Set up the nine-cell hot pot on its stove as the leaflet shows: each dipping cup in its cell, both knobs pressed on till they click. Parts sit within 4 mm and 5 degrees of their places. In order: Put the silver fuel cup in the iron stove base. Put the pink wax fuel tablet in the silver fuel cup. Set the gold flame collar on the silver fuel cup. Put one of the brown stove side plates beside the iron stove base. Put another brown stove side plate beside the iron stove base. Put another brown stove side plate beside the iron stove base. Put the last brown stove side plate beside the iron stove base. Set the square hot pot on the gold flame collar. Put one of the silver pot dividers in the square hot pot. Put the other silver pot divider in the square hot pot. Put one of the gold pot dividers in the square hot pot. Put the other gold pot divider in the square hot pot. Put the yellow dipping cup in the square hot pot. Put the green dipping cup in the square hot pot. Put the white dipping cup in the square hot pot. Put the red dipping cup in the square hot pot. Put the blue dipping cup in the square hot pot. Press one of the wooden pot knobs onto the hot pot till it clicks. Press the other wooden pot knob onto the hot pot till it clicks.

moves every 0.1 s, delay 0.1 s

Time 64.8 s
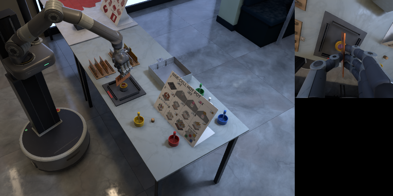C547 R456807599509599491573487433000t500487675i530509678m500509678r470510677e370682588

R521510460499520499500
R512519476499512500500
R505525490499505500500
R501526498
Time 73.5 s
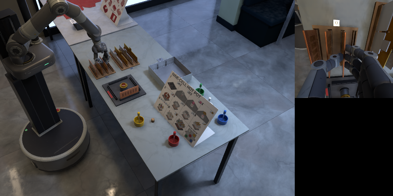C547 R410828664510599505587489549000t500488675i530509678m500510678r470510678e369682610

R500491500
R500482500
R500475499
R502473498
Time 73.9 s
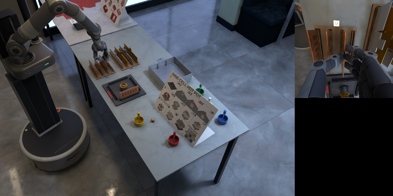C547 R410823664510599505587488549000t500488675i530509678m500510678r470510678e367679609

R512478490
R524485481
R537491471
R544494465
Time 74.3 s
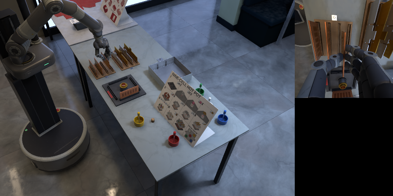C547 R418815658510599505587488549000t500488675i530509678m500510678r470510678e364676602

R547496462
R548497461e513518473
R548498461
R548498462
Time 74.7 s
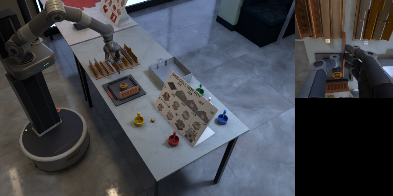C547 R439813641510599505587489549000t500488675i530509678m500510678r470510678e370682591

R547498463
R547499462
R547500462500501499500
R545502464
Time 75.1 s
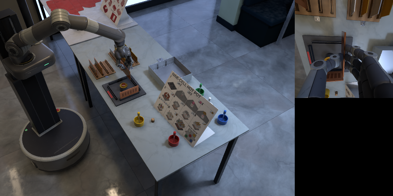C547 R460813624510599505587489548000t500488675i530509678m500510678r470510678e376692583

R535507473500500499500
R524512481
R512516490
R504518497
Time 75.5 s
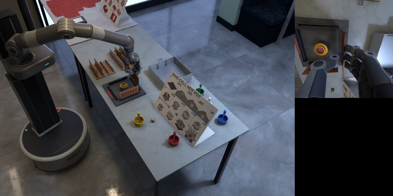C547 R473817613510599506587489548000t500488675i530509678m500510678r470510678e382704581

R500512501
hold
hold
hold
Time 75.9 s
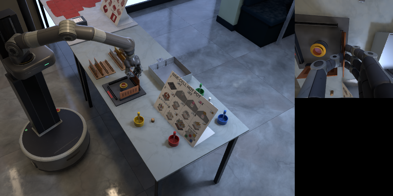C547 R474821613510599506587488548000t500488675i530509678m500510678r470510678e383708581

R499501500
R499502500500501499500
R499505500
R500507500
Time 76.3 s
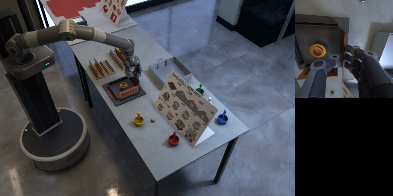C547 R474822613511599505587488547000t500488675i530509678m500510678r470510678e383707581

R500509500
R500508499
R500508499
R500507500
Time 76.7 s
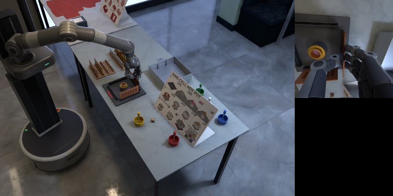C547 R474826613511599505587488547000t500488675i530509678m500510678r470510678e384709581

hold
R499501500
hold
hold
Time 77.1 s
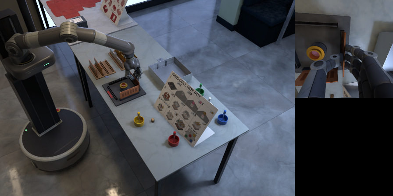C547 R474828613511599505587487547000t500488675i530509678m500510678r470510678e384710581

R500500500t500514494i500492496r500494498
Rt500510496i500494498m500494498r500496499
Rt500504498i500498499m500498499r500498499
Rt500499500i500501500m500501500r500501500
R500501500t500498500i500502500m500502500r500502500
Rt500497500i500503500m500503500r500503500
Rt500496500i500504500m500504500r500504500
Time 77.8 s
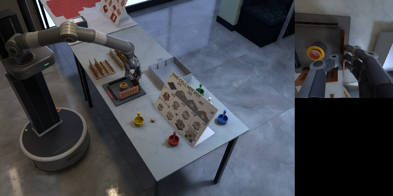C547 R474828613511599505587488547003t500486676i530511678m500512678r470512678e384710581

Rt500493500i500507500m500507500r500506500
Rt500495500
hold
hold
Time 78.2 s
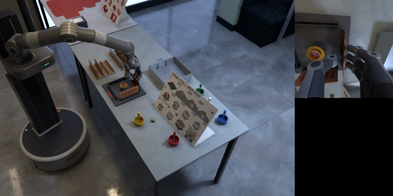C547 R474828613511599505587488547015t500480676i530517678m500518678r470518678e384710581

R500498500
R500489500
R499480500e496490495
R498473500e494486495
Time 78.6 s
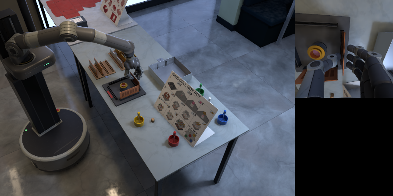C547 R474825613511599505587487547016t500479676i530518678m500519678r470518678e384709581

R494472503
R481479511
R467487520
R455493527500500501500
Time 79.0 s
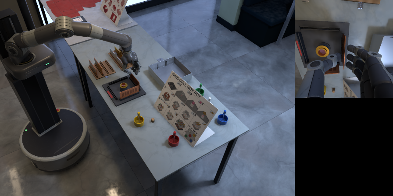C547 R468815617512599505587487547016t500479676i530518678m500519678r470519678e380701580

R449495531
R447497533
R447498532500499501500
R446499532
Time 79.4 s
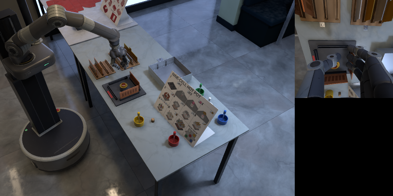C547 R446813630511599505587487547016t500479676i530518678m500519678r470519678e372686584

R447499532
R447499533e485481516
R447500532
R447502532
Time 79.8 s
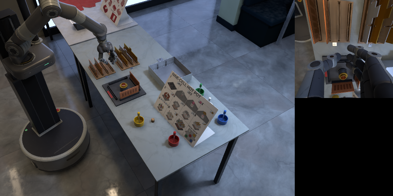C547 R422812645511599505587488548016t500479676i530518678m500519678r470519678e364676591

R450504531
R459508525
R472513517500500502500
R486521508
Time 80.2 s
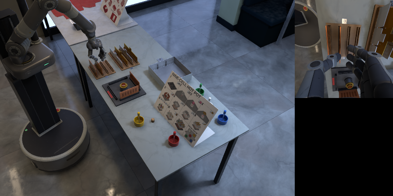C547 R403815657511599505587488548016t500479676i530518678m500519678r470519678e358670602

R496527502
R499527500
R500522500
R500512500
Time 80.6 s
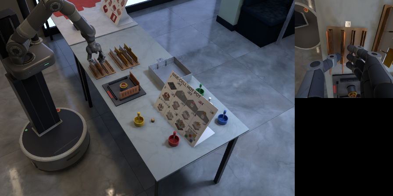C547 R400826658509599505587489548016t500479676i530518678m500519678r470519678e363675607

hold
hold
hold
Rt500504500i500495500m500495500r500495500
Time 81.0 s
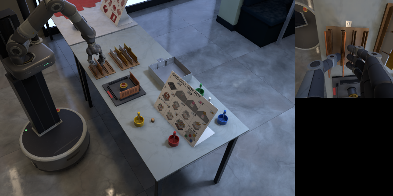C547 R400828658509599505587489548016t500479676i530518678m500519678r470519678e364677609

Rt500505500m500494500
Rt500505500i500494500m500494500r500495500
Rt500505500i500494500m500494500r500494500
Rt500505500i500494500m500494500r500494500
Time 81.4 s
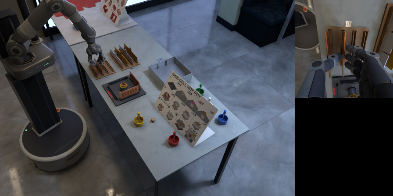C547 R400828658509599505587489548006t500484676i530513678m500513678r470514678e364676609

Rt500505500i500494500m500494500r500494500
Rt500502499i500498499m500498499r500499499
Rt500508497i500497498m500496498r500497498
Rt500513494i500494497m500494497r500494497
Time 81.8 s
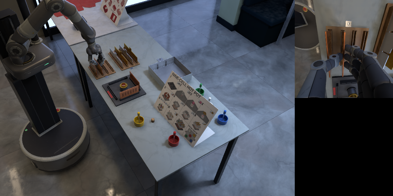C547 R400828658509599505587489548001t500485676i530509679m500510679r470510679e364676609

Rt500514493i500493497m500493497r500493497
Rt500514494i500492497m500492497r500492497
R500498500t500514494
R500490500
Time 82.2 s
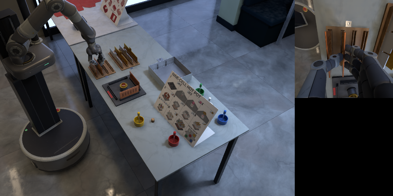C547 R400828658509599505587489548000t500487676i530509678m500509678r470510678e364677609

R500481500
R500475499
R501473495
R509478481
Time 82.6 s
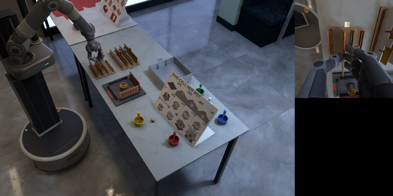C547 R401820658510599505587489548000t500487676i530509678m500509678r470510678e361673606

R516486465
R523492451
R527494443
R528495441e499503459
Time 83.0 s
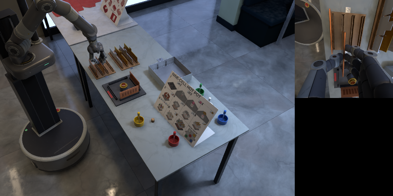C547 R409814641510599505587489548000t500487676i530509678m500509678r470510678e357669594

R527497441e499506460
R527498441e499507463
R527498442e499509465
R528499442
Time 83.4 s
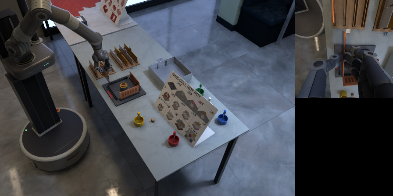C547 R421813615509599506587489548000t500487676i530509678m500509678r470510678e357671577

R526502443
R522506453
R516511466
R508517482
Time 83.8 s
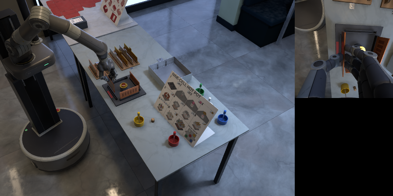C547 R431814593509599506587489548000t500487676i530509678m500509678r470510678e357677563

R503519495
R500513501
hold
hold
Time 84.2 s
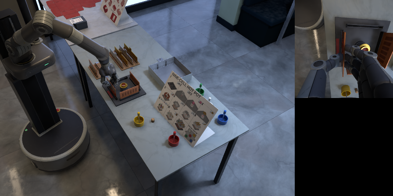C547 R433821590509599506587489548000t500487676i530509678m500509678r470510678e361682561

hold
R499501501500501499500
R499502501
R499504501
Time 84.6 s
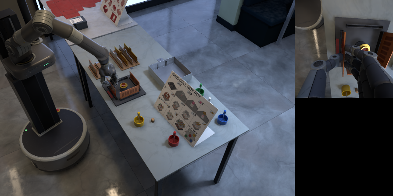C547 R432821590510599505587489547000t500487676i530509678m500509678r470510678e361681561

R500507500
R500509500
R500508500
R500508500
